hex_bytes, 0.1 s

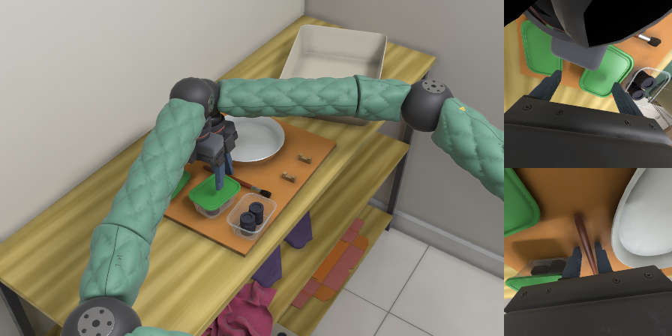R -66 946 1015, 20 97 -13, 54 0 84, 25. L -117 876 930, 1 100 -1, 89 -1 -45, 93. Camera 972, 0 67 74, 100 0 0

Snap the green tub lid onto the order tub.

800802800800800800C5983C6CD80780B8067F726E
